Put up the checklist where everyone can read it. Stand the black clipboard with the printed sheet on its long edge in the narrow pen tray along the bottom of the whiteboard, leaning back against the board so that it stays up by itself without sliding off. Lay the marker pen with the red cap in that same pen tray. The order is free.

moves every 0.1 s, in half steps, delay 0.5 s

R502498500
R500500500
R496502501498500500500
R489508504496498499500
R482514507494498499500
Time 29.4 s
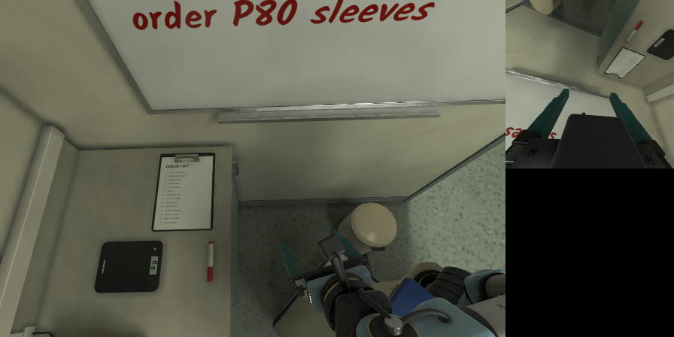C567 R522633273487580558404504473080e614610253

R474520508492498499500
R466526510488496500500
R459532511486496499500
R455540514484496499500
R449548515482496499500e450520550
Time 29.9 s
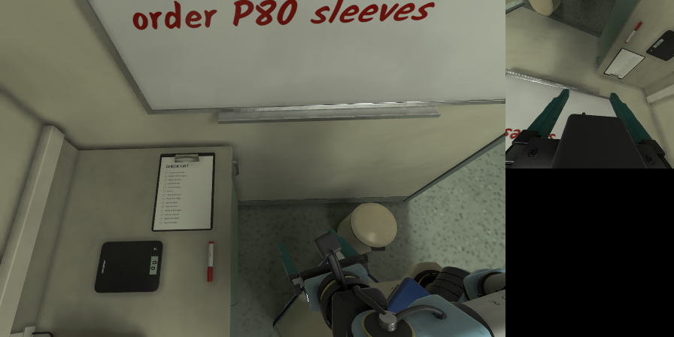C567 R521634274487581557404504472080e613611255

R445552514480496498500e445526557
R440560516476496498500e443530557
R439566513474496497500e441536554
R436572515474496497500e439542558
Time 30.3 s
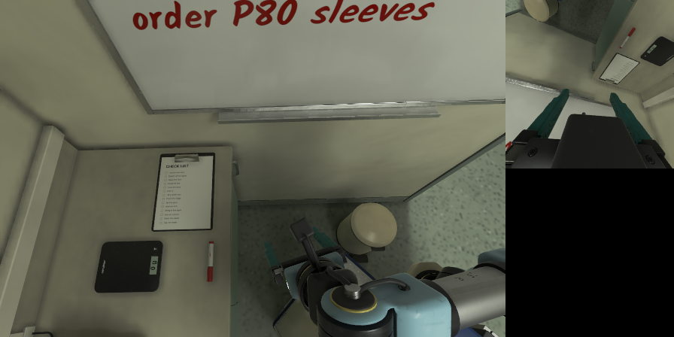C567 R515639275486585551405502470080e607612260

R436578515472498499500e438548560
R437582513470498499500e438556560
R439588513470500499500e438562560
R439590509468502498500e441568558
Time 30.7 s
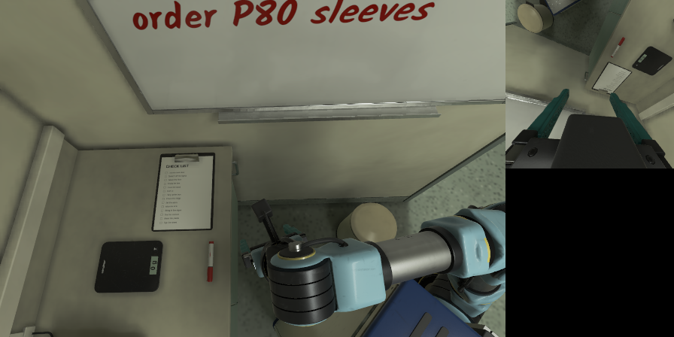C567 R501652279486592536406499467080e595618271

R443596510468502496500e441574556
R446598508468504496500e446578553
R450600507468506496500e450582550
R455600504468506496500e455584545
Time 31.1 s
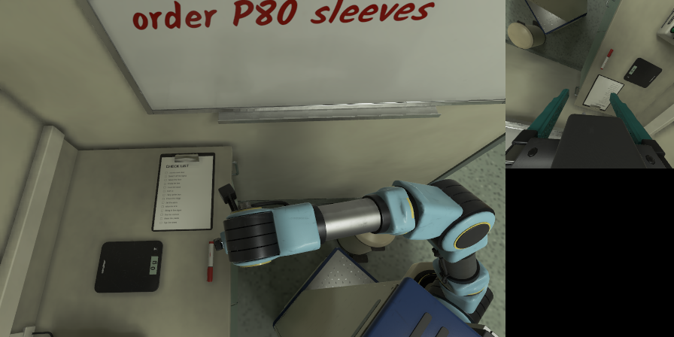C567 R487669282488598516406494466080e582628284

R459598503470508497500e460586542
R465596502472508497500e465586538
R469594503472510495500e470584531
R473590501474510495500e473580526
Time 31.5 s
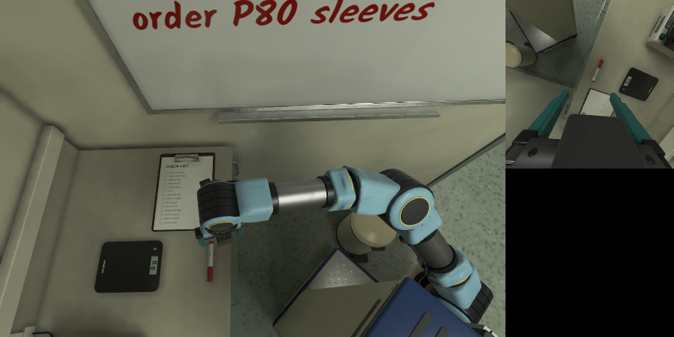C567 R476687284490599496405489469080e569644296

R480584498476510496500e479576525
R482580499478510496500e482574521
R486574498480508496500
R491564496483508495500
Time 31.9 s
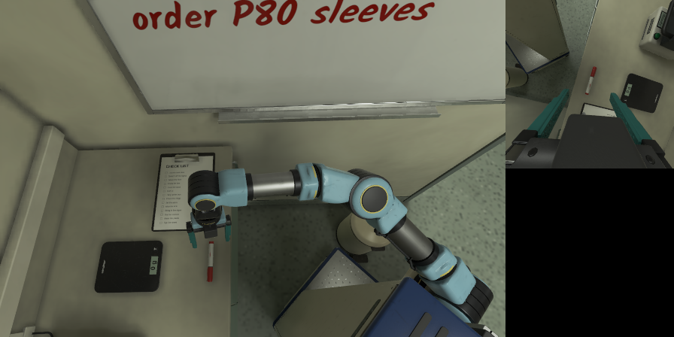C567 R466711285492595471403486479080e560663305

R492556497485508495500
R492546497488506498500
R496536499492504499500e497538508
R500526498494504499500
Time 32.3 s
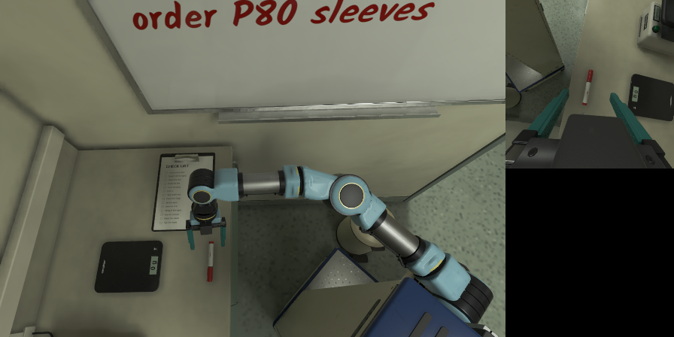C567 R460730285493589455402487489080e555680310

R500514498496502499500
R500502500
hold
R502498500
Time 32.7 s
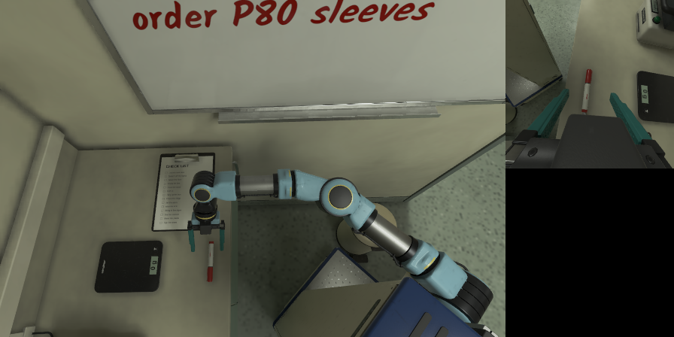C567 R458743284493583445401489495080e552690312

hold
hold
hold
hold
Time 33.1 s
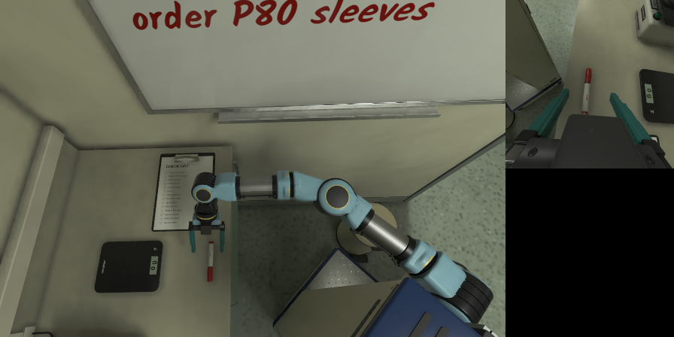C567 R458747284493581442401489497080e552694313

R502496498
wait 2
R502498500
hold
R502504498500500500488
R503518494
R502530490500502500482
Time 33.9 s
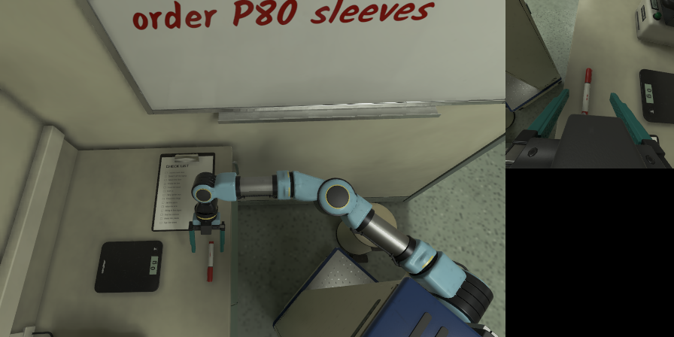C567 R458747284493582443401489497080e552694313

R502534488
R502534488500502500486
R502534488
R500534488500500500490
R501534486
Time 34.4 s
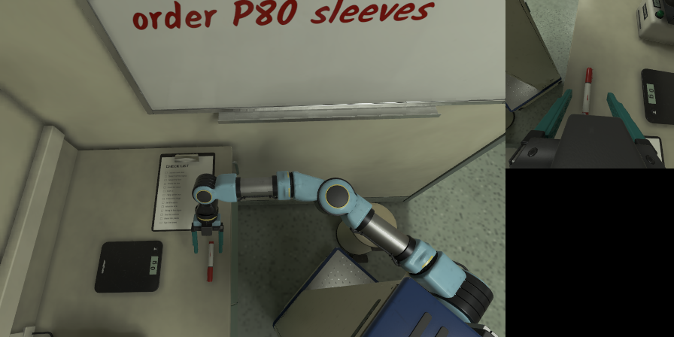C567 R458750283493582443401489497064e552695313

R501532486500500500494
R501530486
R500524488
R499512494
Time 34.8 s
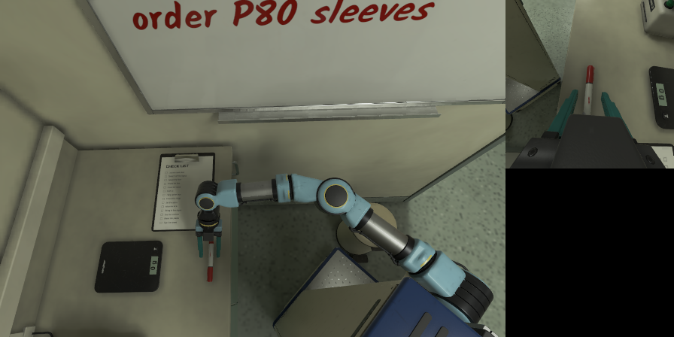C567 R458757281492582443401489498041e553698314

hold
hold
R502498498500500500468
hold
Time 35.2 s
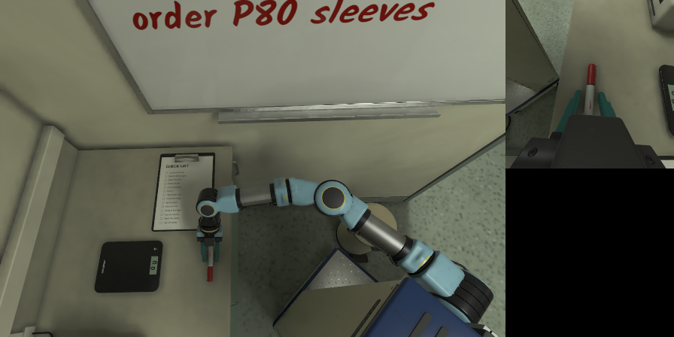C567 R458765278493581443401490498032e552701314

R502498500
hold
hold
hold
R502496500
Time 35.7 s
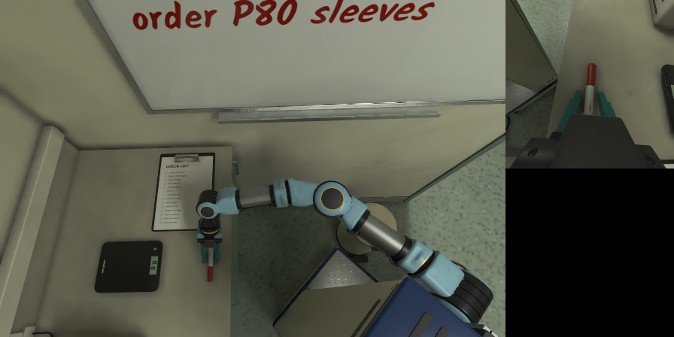C567 R458766277493582443401490498030e552702314

R502478500
R502452500
R504430509500504500500e511464506
R506418521502510500500e525456517
R515418543504520503500e542446536
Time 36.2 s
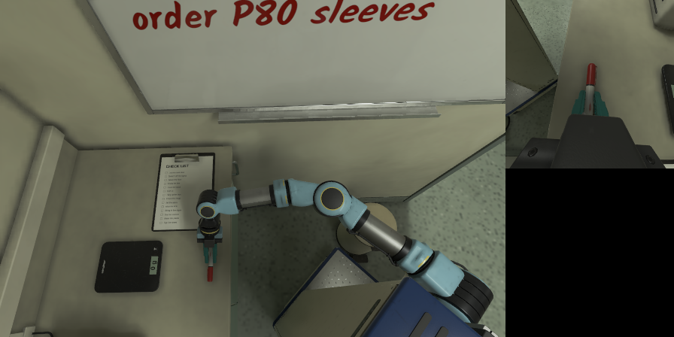C567 R458766277493582443401490498015e552702314

R520424558506528503500e559440545
R523434573508532503500
R525436578508534503500
R526438580508536503500
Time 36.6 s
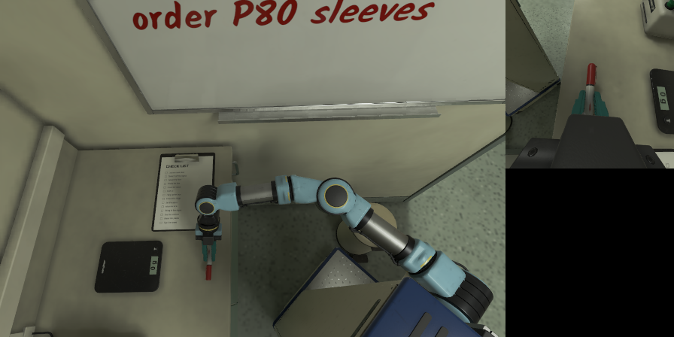C567 R458755279491582443401490501015e553697314

R526438582509538504500
R526438582509536504500
R526440580509534506500e563444513
R526438582509536506500e561448509
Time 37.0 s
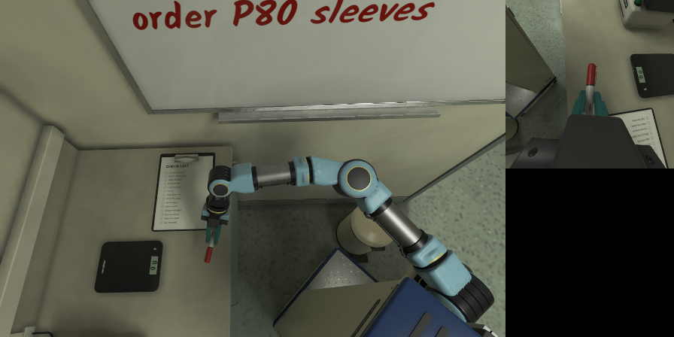C567 R462740292478584450403487521015e564685323

R528436580508538503500
R526438580508536503500
R528438582509536504500
R528438582509536504500
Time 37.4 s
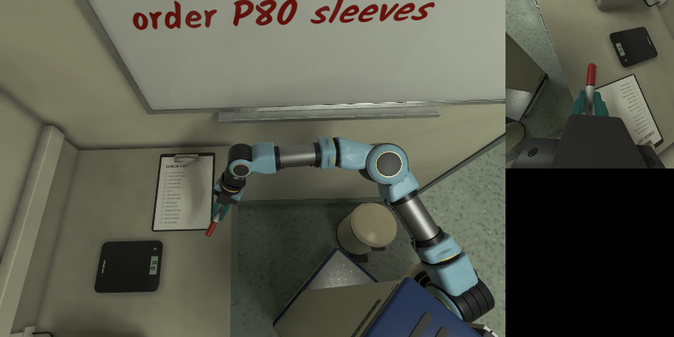C567 R468727310464586464413482545015e579671328

R528438580509536506500
R530438583509536506500
R530438583509536504500
R530438583509536504500e522468482
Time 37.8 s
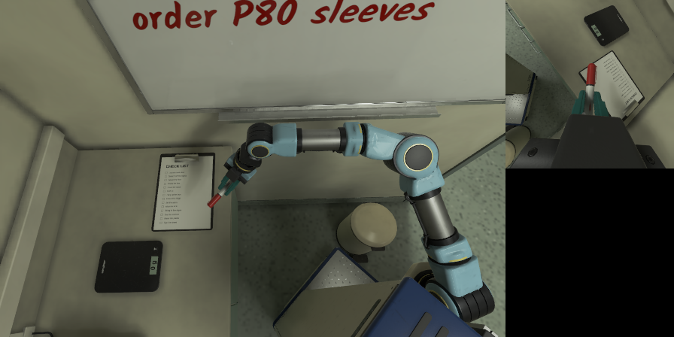C567 R473714328453586481429476566015e591659328

R528444582509536504500
R530454583508534503500
R528464580508532503500
R526480582508530503500
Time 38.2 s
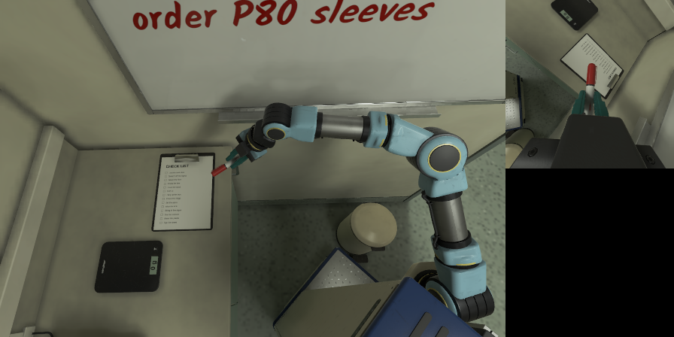C567 R480701345448585500449469581015e600649324

R522494581508526503500
R519502575506522503500
R516504560504516503500
R510504536504510501500
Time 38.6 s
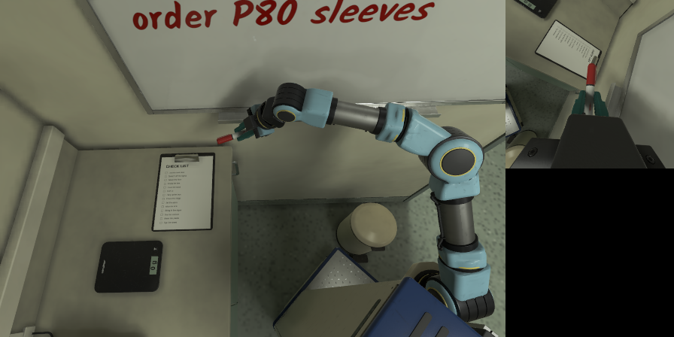C567 R486690363448584518472463589015e603643320

R504502513
R502498500
hold
hold
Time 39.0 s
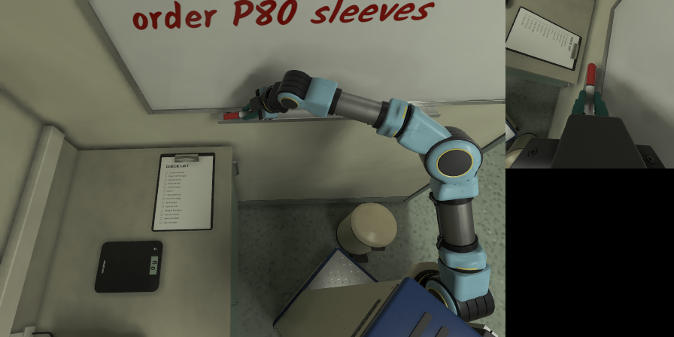C567 R491689380451581531490459591015e602643320

R501512506
R501528516
R499534518
R500530512500500502500
R501526506e504512513
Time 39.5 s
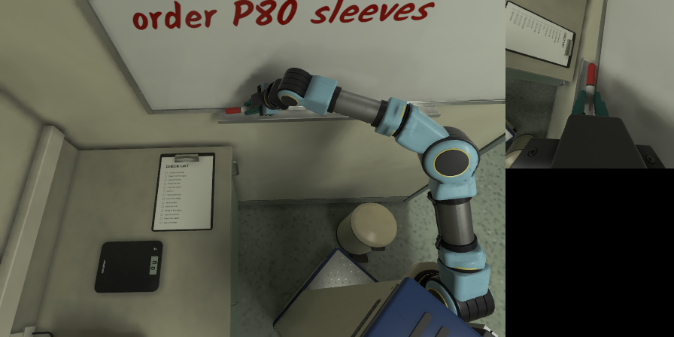C567 R491690383452581534492458590015e602643320

R501524504500502500510e504510511
R502516500500500500506
R502504498500500500500
hold
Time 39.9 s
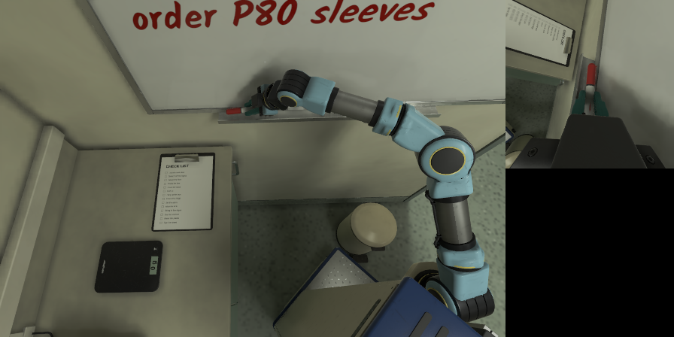C567 R491695386452581533492458590015e601646322

hold
hold
hold
hold
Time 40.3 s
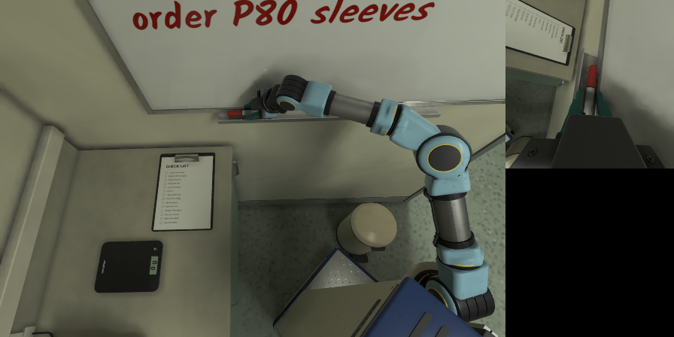C567 R491700387451581533493458591021e602647324

R512480490
R520462477500500500508
R517454452498500502500
R502462431493502503513
R483480416489504502500
R465506412485502503508
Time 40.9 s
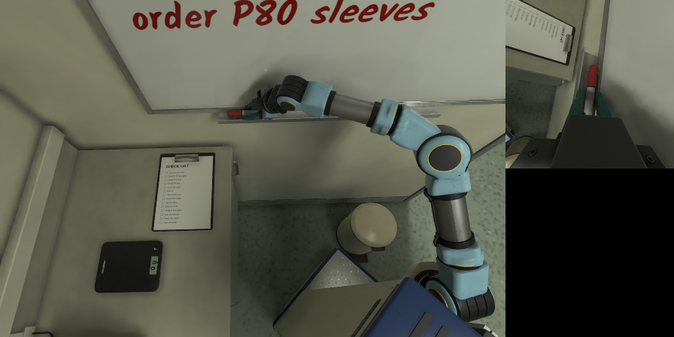C567 R491700387452581533493458591021e602647324

R448536428485502503500
R439560453487504504504
R431574463487504504500e446542519
R433576468487502504504
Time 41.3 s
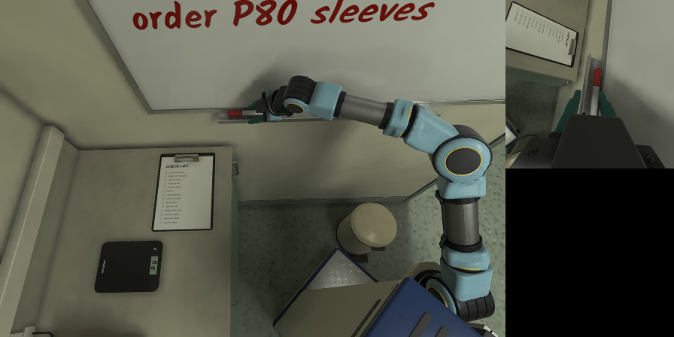C567 R494693380451581532493459591034e607640319

R434578472487502504500
R434576472487504504505
R434578470489504504500
R434576470489502504504
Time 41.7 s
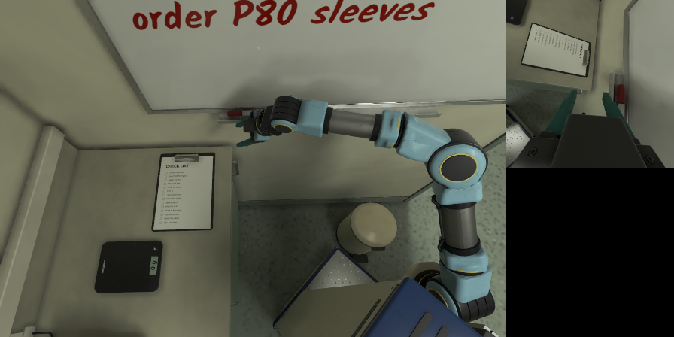C567 R483699363450583525497469595050e600640317

R434576472489502504500
R434574472489504504504
R436572472489504504500
R438572473489504504500
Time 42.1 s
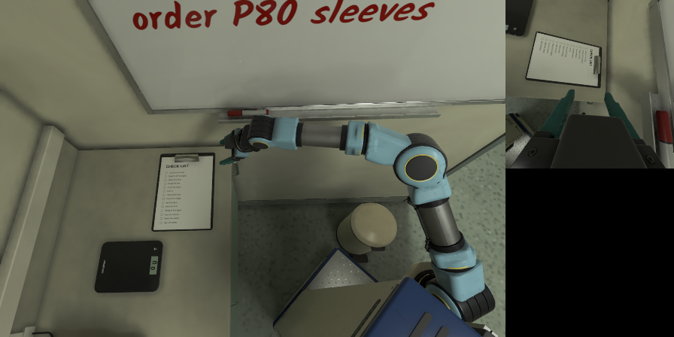C567 R469716357448584518500479598059e587651320

R445568478489502504500e452572493
R455564482491502504503e460568495
R463562489493502505500e466564496
R469558490493502503500
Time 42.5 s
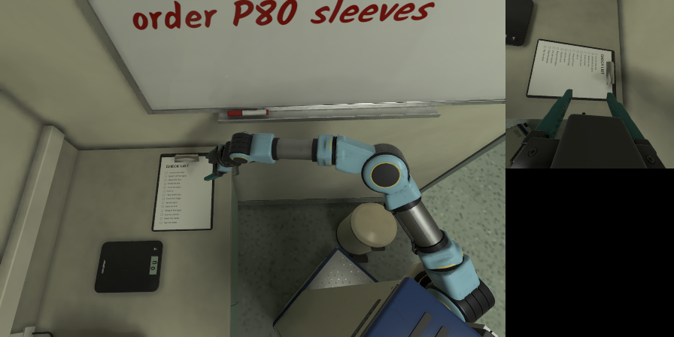C567 R454733351446584512503487599067e574664321

R476554496495502503500
R480546496496502501500
R490526500
R498508500
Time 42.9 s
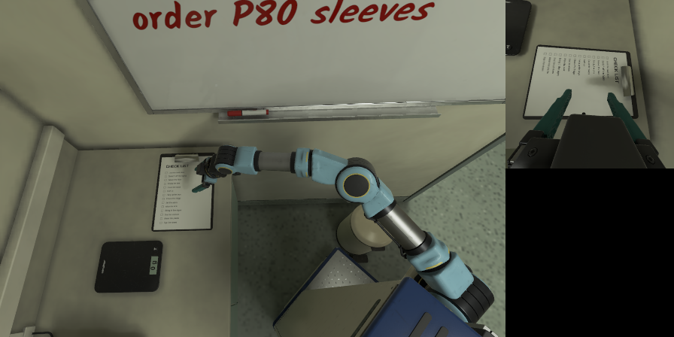C567 R442749346445583507505495600070e563680319

hold
hold
R500516498500500502500
R504534499
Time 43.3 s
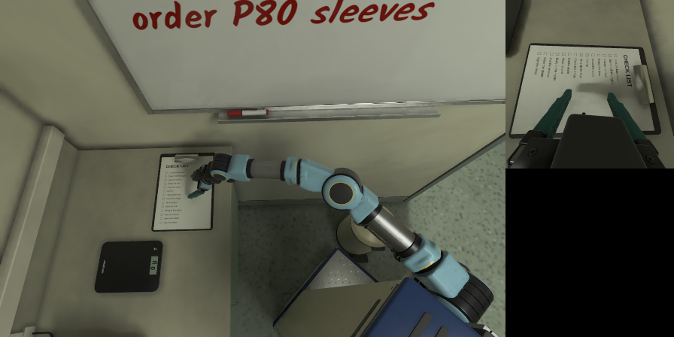C567 R436761345444582504506500600070e557691317

R520528500
R539508499
R557508498
R567508498
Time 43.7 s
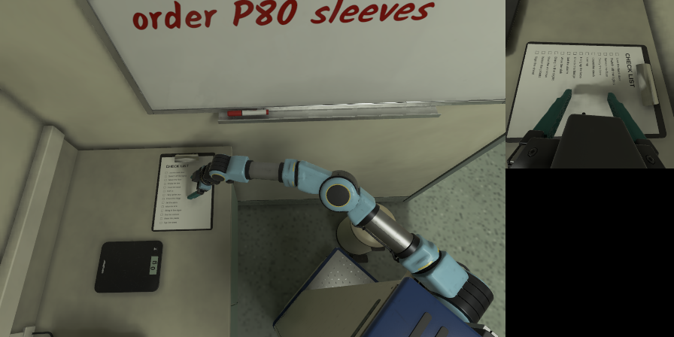C567 R435762345444582504506500600070e556692317

R574508495
R576508493e552452526
R577510491e553452520
R571510490e545456512
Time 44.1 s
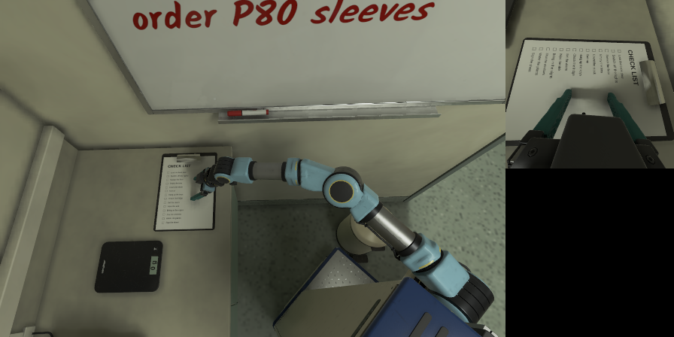C567 R439766345442581504506500600070e560690320

R565510489e539460507
R552510491e528472505
R534510494e514486502
Re504498501
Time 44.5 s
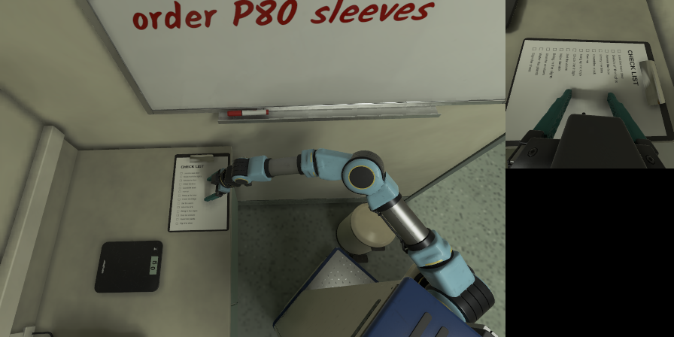C567 R453766343442581504507500600070e571679326

hold
hold
R511486496496504499500
R515466495489508504497
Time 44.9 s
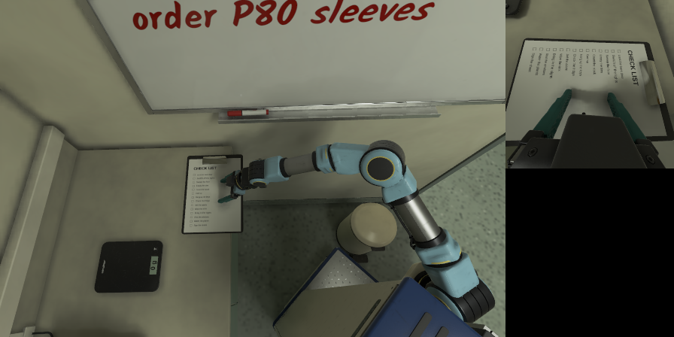C567 R465766342441581504507500600070e580669328

R519458493483512513500
R528476491479516516500
R529484487476518520500
R531490487474518522496
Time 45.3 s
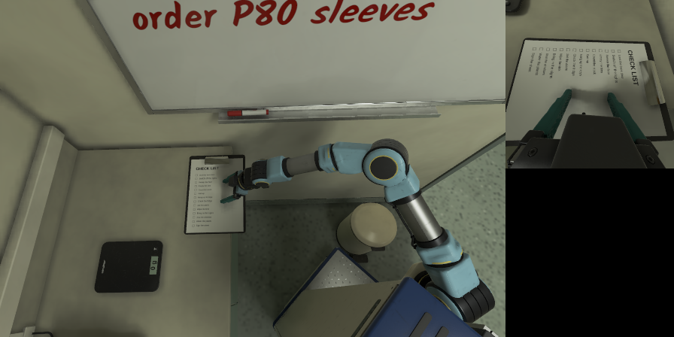C567 R467766341442581504507501600070e581669328

R533494488474518522500
R532494490474518520500
R531492487474518520500
R533492488474520522495
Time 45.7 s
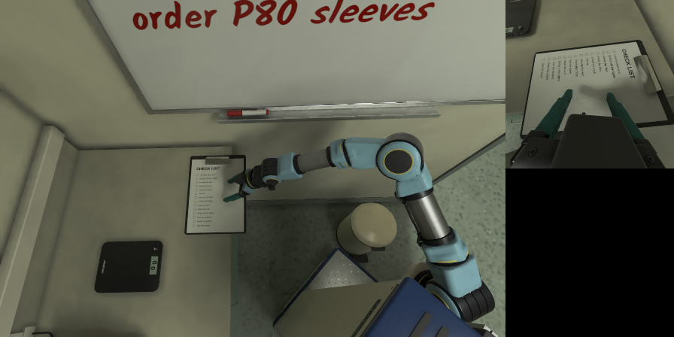C567 R471759340434575500516515598067e588664329

R533492488474520522500
R532492490476518522500e541516522
R532494492476518522500
R532494490474518520495
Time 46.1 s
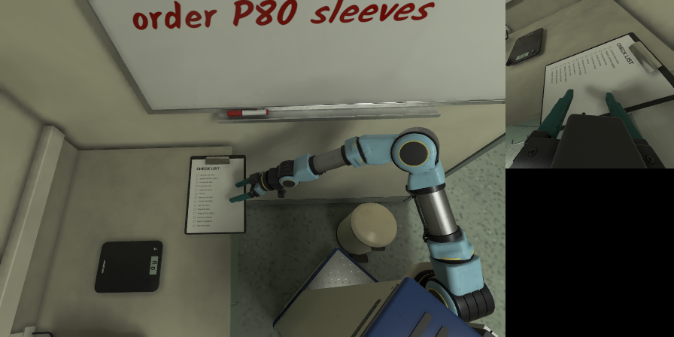C567 R478758337423564497526536590063e598663333

R532494490474518520500
R530494491476518522500
R528498493476520522500
R523500494474520522496
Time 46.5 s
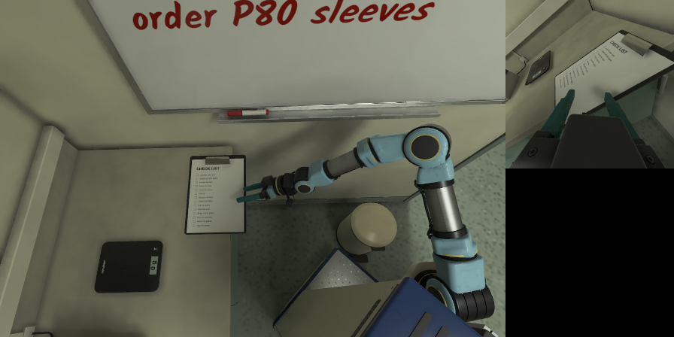C567 R485756335413550498531556577058e607665337

R519504495474518522500
R517508497476518520500
R513510498476518520500
R508514499476520522495
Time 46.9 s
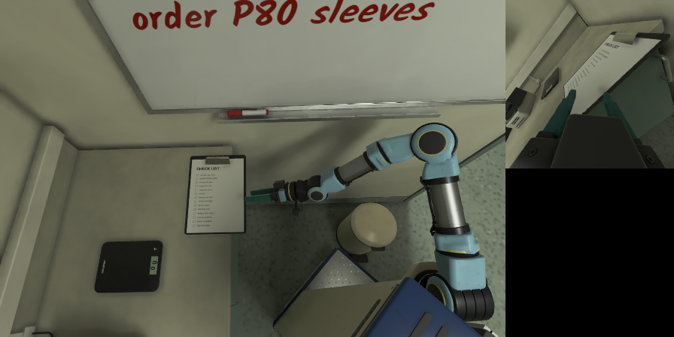C567 R491756333407538502531572562053e616671342

R504518501476520522500
R500520500476518522500
R500524502474518522500
R497526504474520520495
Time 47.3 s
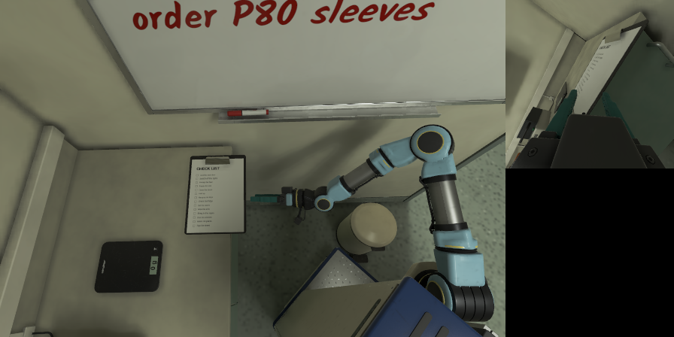C567 R495756332404524510526587543049e622683347

R493522505476518520500
R487520506480516519495
R476514512486512512500
R461508515491508506495
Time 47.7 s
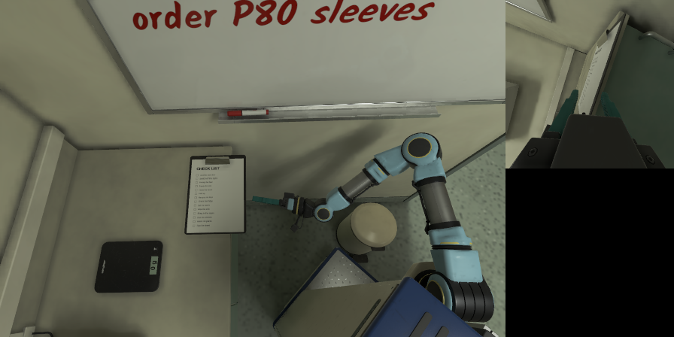C567 R496761333403510522515597520044e625702351

R454502516
R452500516500500502495
R455498514
R461498513
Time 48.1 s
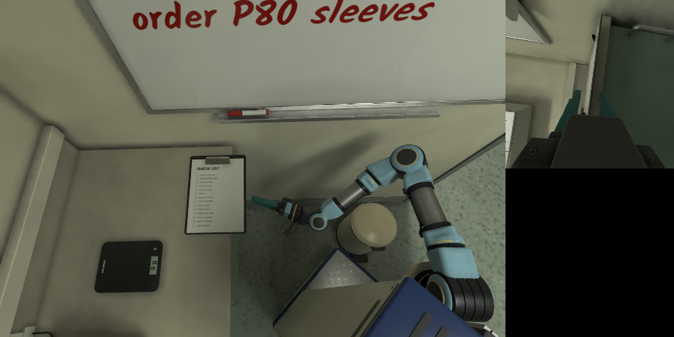C567 R494766334406502533503600502034e624721350

R476498508
hold
R500498500
hold
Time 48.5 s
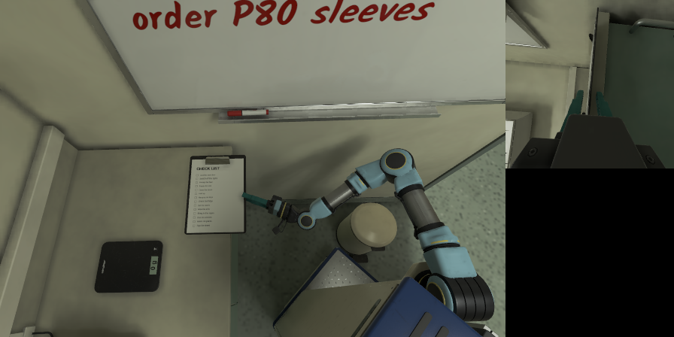C567 R484767338406500535500600500024e617726349

R502498500500500500476
hold
R500498498
hold
hold
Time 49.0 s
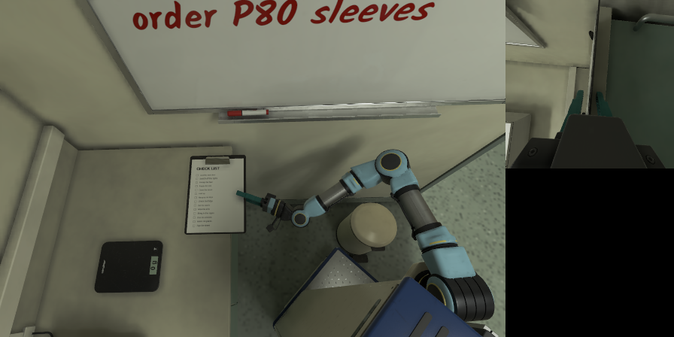C567 R479767340406500535500600500024e613726348

hold
R502494498
R504476491
R507452483
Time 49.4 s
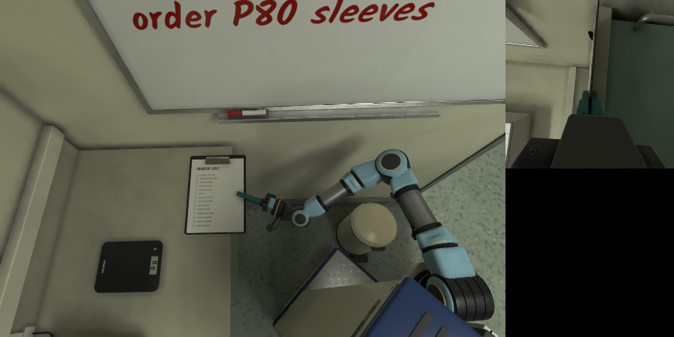C567 R479767340406500535500600500004e613726348

R512432476504498499500
R519420475509494496500
R526416478516488491500
R534420482521484485500
R537422484522484482500
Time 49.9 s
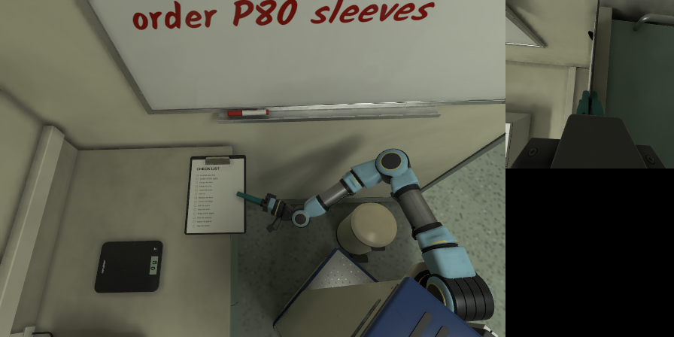C567 R480765339406501535501600499004e613724349

R539424487524484480500
R539424489524482482500
R542424491524482482500
R541426495524482480500
